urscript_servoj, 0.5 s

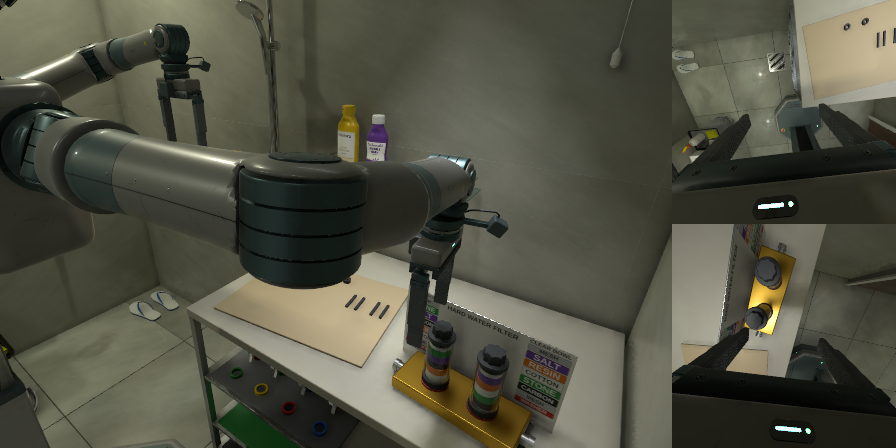R joints 62 96 -70 100 91 -81 91, 400 -679 244, 0 0 -100, -100 -5 0, 128. L joints 105 31 -81 116 -71 99 -93, 490 103 445, 0 0 -100, 0 -100 0, 128. Torso joints 822. Base. Camera -158 -860 678, 75 52 -41, 57 -82 1
servoj([1.0736, 1.6759, -1.2201, 1.7438, 1.5935, -1.4193, 1.5928]) # right
rq_move(0) # right
servoj([1.8314, 0.5437, -1.4131, 2.0211, -1.2401, 1.7309, -1.6191]) # left
rq_move(0) # left
set_torso([0.822])
set_base([0.000, 0.000, 0.0000])

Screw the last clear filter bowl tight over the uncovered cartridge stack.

halt
